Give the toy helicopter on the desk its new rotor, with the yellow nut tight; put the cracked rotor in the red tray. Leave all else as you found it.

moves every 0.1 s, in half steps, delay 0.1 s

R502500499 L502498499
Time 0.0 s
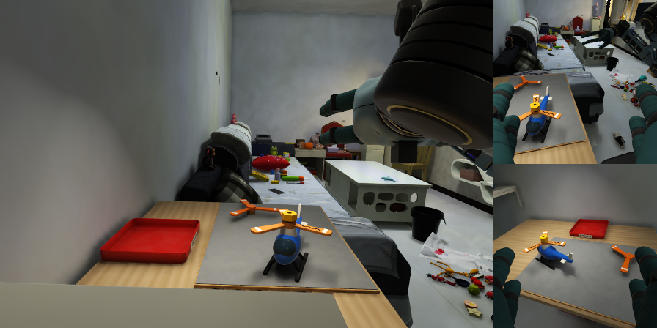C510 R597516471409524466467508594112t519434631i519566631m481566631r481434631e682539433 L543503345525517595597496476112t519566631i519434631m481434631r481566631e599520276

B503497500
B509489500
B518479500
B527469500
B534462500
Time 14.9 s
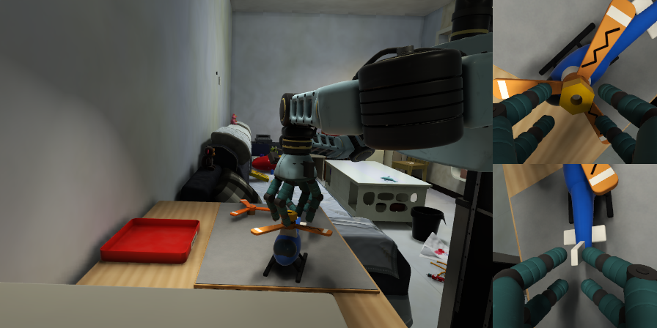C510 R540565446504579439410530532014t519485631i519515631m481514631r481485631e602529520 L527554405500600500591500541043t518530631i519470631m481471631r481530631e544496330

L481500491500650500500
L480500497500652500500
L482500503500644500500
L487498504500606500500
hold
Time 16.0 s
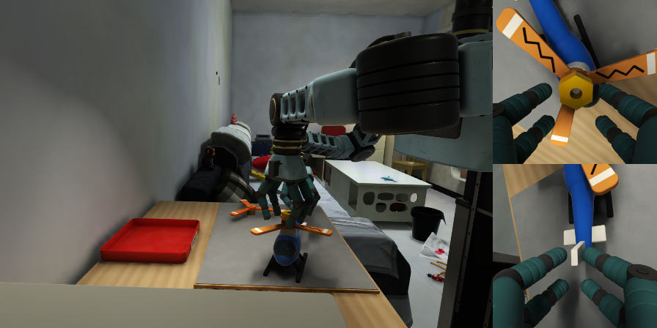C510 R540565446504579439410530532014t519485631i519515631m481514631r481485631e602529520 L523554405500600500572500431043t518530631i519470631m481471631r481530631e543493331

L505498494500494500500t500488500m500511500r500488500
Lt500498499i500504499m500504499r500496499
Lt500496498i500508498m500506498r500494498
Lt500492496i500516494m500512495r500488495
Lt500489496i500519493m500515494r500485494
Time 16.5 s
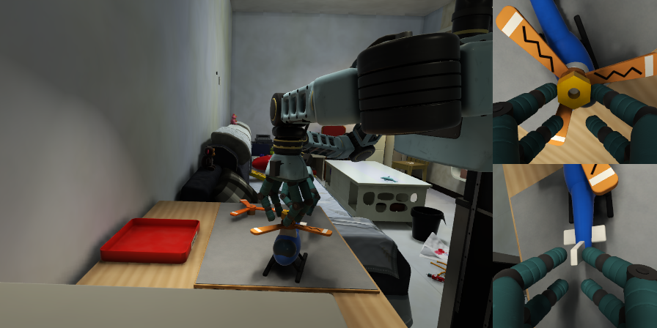C510 R540565446504579439410530532014t519485631i519515631m481514631r481485631e602529520 L523554404500600500574500432029t518522631i519477631m481481630r481519630e543493331

Lt500487496i500520493m500514495r500486495
L503496497500494500500i500520493
L505496496500472500500m500504499r500496499
L510496493500442500500
L516498491500404500500
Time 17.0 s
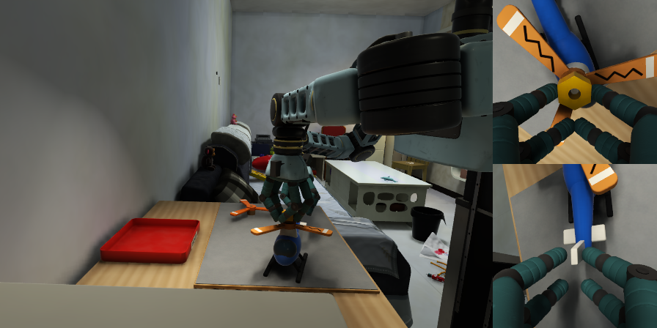C510 R540565446504579439410530532014t519485631i519515631m481514631r481485631e602529520 L523554404500600499576499435026t518520630i519478631m481493626r481506626e543493331

L522498491501376502500
L525498494501358502500
L527498498500350500500
L526498503502348499500
L525498507500348500500
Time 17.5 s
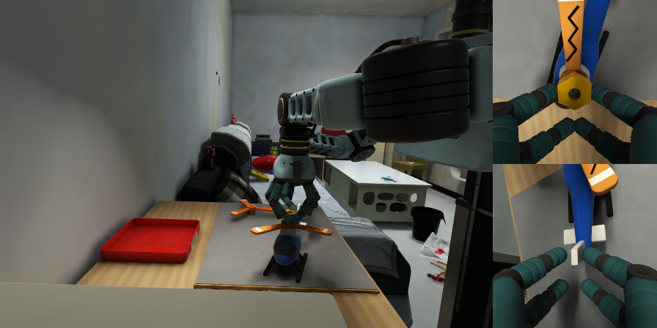C510 R540565446504579439410530532014t519485631i519515631m481514631r481485631e602529520 L527554403500600500600500510026t518520630i519478631m481493626r481506626e544495329

L520498513500346500500
L520498517500346500500
L515498521500346500500
L511498522501346502500
L505498524501346502500
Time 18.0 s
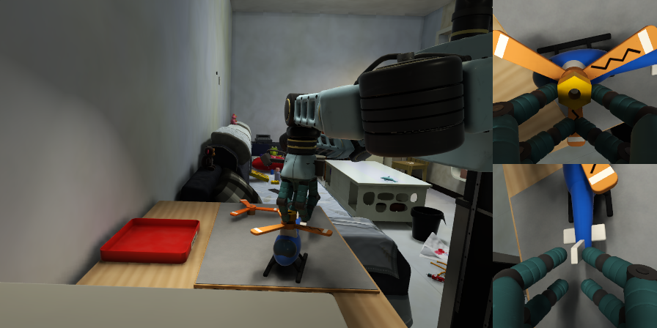C510 R540565446504579439410530532014t519485631i519515631m481514631r481485631e602529520 L531554406501600500541500591026t518520630i519478631m481493626r481506626e544498331

L501498523500346500500
L494498523500346500500e502528527
L490498522500346500500
L486498517501348502500
L483498513501348502500
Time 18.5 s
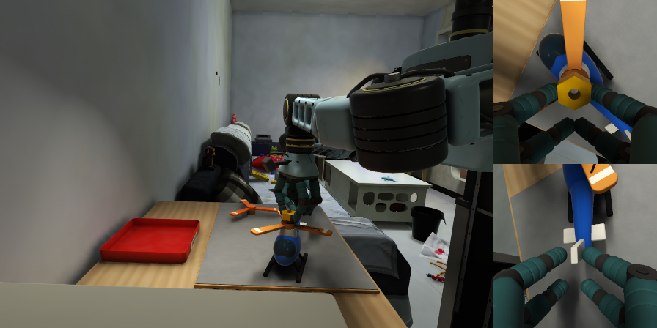C510 R540565446504579439410530532014t519485631i519515631m481514631r481485631e602529520 L530554411501600500441500581026t518520630i519478631m481493626r481506626e544503336

L479498508501346502500
L478498504500346500500
L477498499500346500500
L479498494500346500500
L480498489500346500500
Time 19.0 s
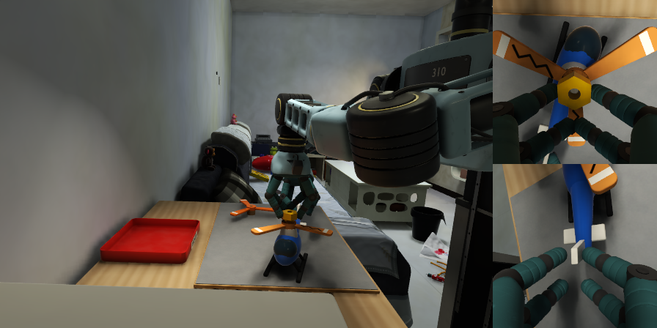C510 R540565446504579439410530532014t519485631i519515631m481514631r481485631e602529520 L526554413500600500401500489026t518520630i519478631m481493626r481506626e544507339

L483498484500348500500
L485498479500348500500
L489498478500354500500
L495498483498392501500
hold
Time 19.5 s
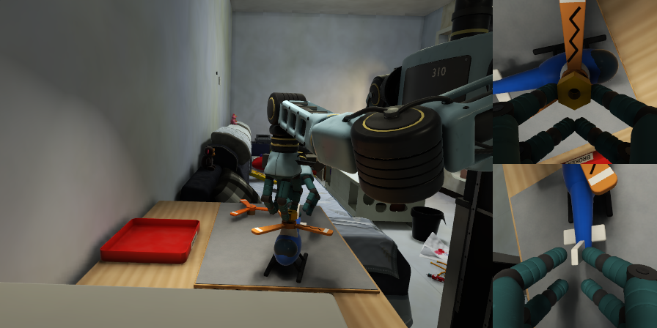C510 R540565446504579439410530532014t519485631i519515631m481514631r481485631e602529520 L522554410500600500460500409026t518520630i519478631m481493626r481506626e546511338

L500500494
hold
hold
hold
L501498498500496500500t500491498i500516495m500503499r500497499
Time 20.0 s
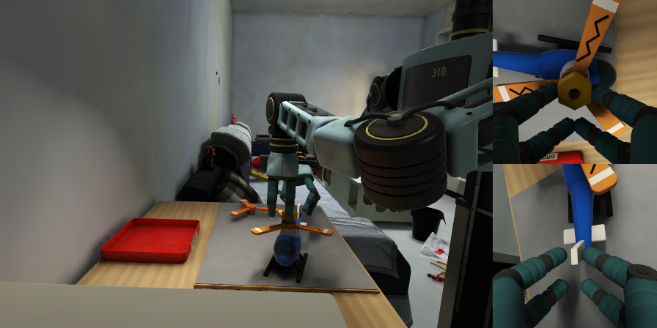C510 R540565446504579439410530532014t519485631i519515631m481514631r481485631e602529520 L521554408500600499485499401026t518520630i519478631m481493626r481506626e547512338

L499498498500494500500t500497500i500506499m500501500r500499500
Lt500501500i500499500m500499500r500501500
L500498500502496501500t500503499i500496500m500497500r500503500
Lt500504499i500495499m500495500r500505500
L502498499500502500500t500509500i500491500m500484503r500516503
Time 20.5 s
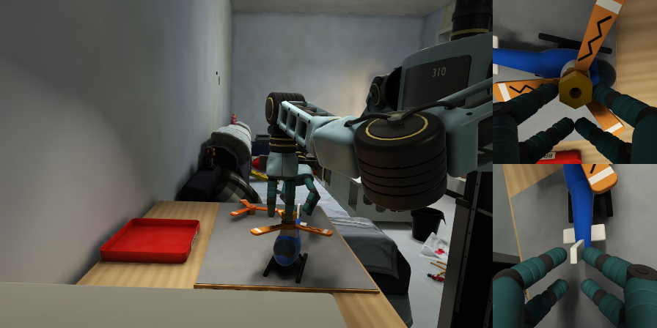C510 R540565446504579439410530532014t519485631i519515631m481514631r481485631e602529520 L521554408500600500488500401032t518524630i519476631m481492626r481508627e547512338

L502500501500528500500i500495500m500483504r500518504
L504500507500558500500t500503501m500485504r500516504
L508500512500596500500m500490502r500510502
L513498517500624500500
L518498518500642500500r500503500
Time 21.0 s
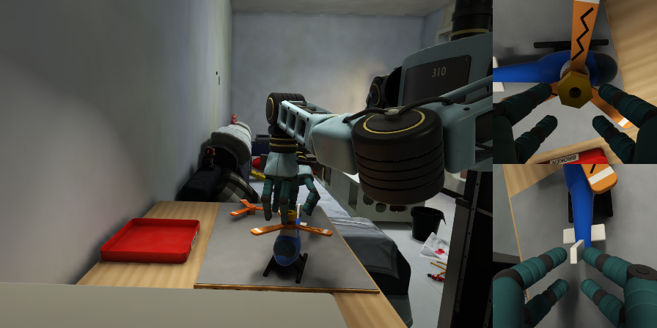C510 R540565446504579439410530532014t519485631i519515631m481514631r481485631e602529520 L521554410500600500456500410044t518530631i519470631m481473631r481527631e546511338

L521498515500648500500
L524498510500652500500
L526498505500652500500
L527500498500654500500
L525498494502654499500
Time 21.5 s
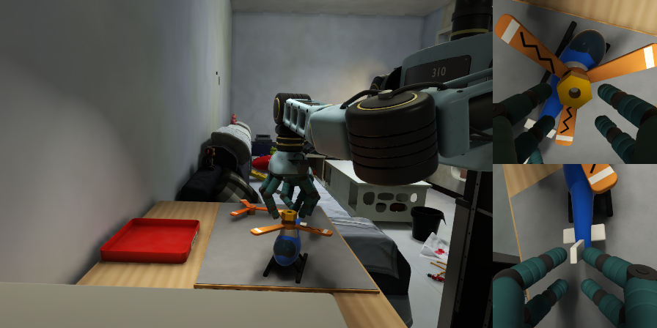C510 R540565446504579439410530532014t519485631i519515631m481514631r481485631e602529520 L525554413500600500400500491043t518529631i519470631m481471631r481529631e544506339

L526498490502654499500
L523498485500654500500e499486482
L519500480500652500500
L516500478500652500500
L512500476500652500500
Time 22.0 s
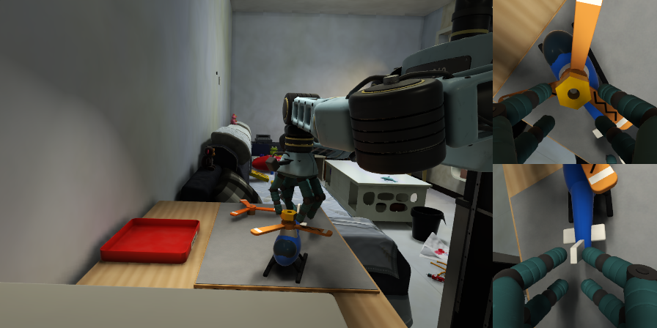C510 R540565446504579439410530532014t519485631i519515631m481514631r481485631e602529520 L530554411500600500443500582043t518529631i519470631m481471631r481529631e544503336

L507498473500654500500
L500498473500654500500
L496498474500654500500
L491498476500654500500
L487500479500654500500
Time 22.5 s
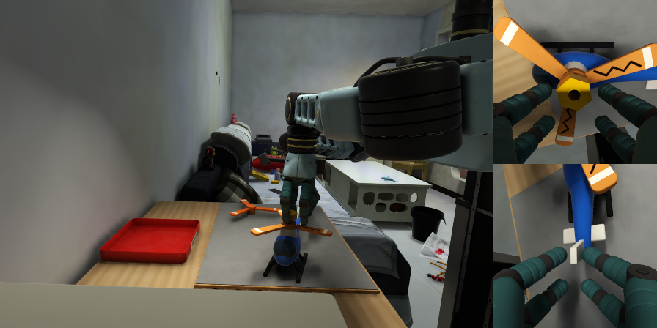C510 R540565446504579439410530532014t519485631i519515631m481514631r481485631e602529520 L530554406500600500543500590043t518529631i519470631m481471631r481529631e544499331

L482500482500654500500
L479500485500654500500
L477500492500654500500
L476498497500654500500
L476498503500654500500
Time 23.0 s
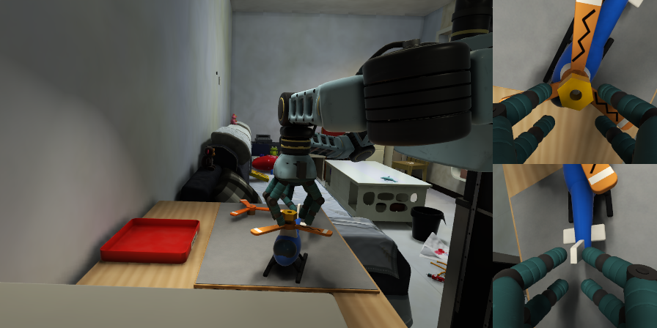C510 R540565446504579439410530532014t519485631i519515631m481514631r481485631e602529520 L526554403500600500600500507043t518529631i519470631m481471631r481529631e544495329

L479498506500646500500
L485498507500606500500
L493498504501562502500
hold
hold
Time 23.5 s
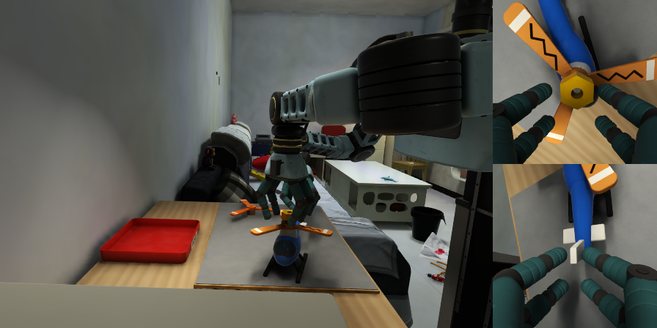C510 R540565446504579439410530532014t519485631i519515631m481514631r481485631e602529520 L523554404500600500577500436043t518529631i519470631m481471631r481529631e543493331

L501500498500502500500
hold
hold
L505498496500492500500t500494500i500505500m500505500r500494500
R501498496 L507498494500486500500t500488500i500512500m500511500r500488500
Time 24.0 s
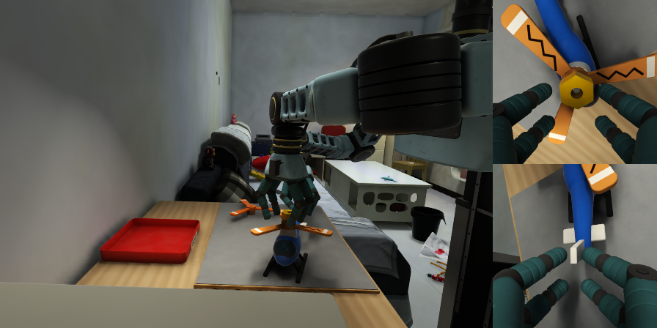C510 R540565446504579439410530532014t519485631i519515631m481514631r481485631e602529520 L523554404500600500575500434043t518529631i519470631m481471631r481529631e543493331

R502498493 L507498494500486500500
Lt500498500i500502500m500502500r500497500
R502500493 Lt500496498i500507498m500505498r500495498
Lt500492496i500514495m500510496r500490496
R503500495 Lt500490496i500516494m500513495r500488495
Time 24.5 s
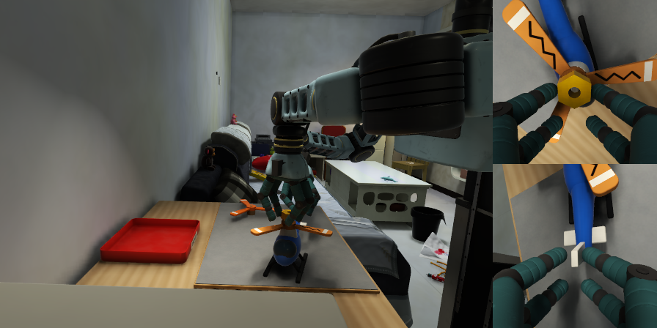C510 R540565445504579439410530532014t519485631i519515631m481514631r481485631e602529520 L523554404500600500579500439030t518522631i519476631m481481630r481518630e543493330

L503498497500496500500t500487496i500519493m500513495r500487495
L507498496500472500500i500519494m500508497
L510498493500442500500r500495499
R501498498 L517498493501406502500t501492498i500513497m500497502r500503502
L521498494501378502500t501494499i500509498m500494503r500507503
